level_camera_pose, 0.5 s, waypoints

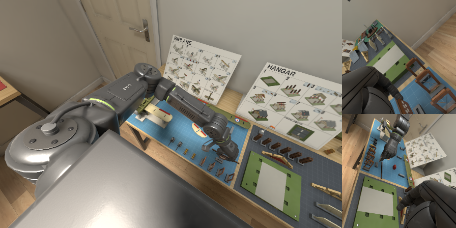R 510 386 -101, 0 100 0, -46 0 89, 28, tips 12 12 105, 13 67 105, 5 37 62, -9 34 55, -18 33 50. L 230 560 145, 0 100 0, -84 0 54, 12, tips 13 -22 104, 13 -56 105, 6 -38 53, -8 -34 48, -18 -34 44. Base. Head 32 56. Camera 1429, 0 83 55, 100 0 0
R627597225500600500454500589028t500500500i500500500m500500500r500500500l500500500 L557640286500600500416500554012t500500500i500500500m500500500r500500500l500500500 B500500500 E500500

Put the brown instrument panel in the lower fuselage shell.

L557639287500600500416500554000t501492498i501508498r499499499l500499499
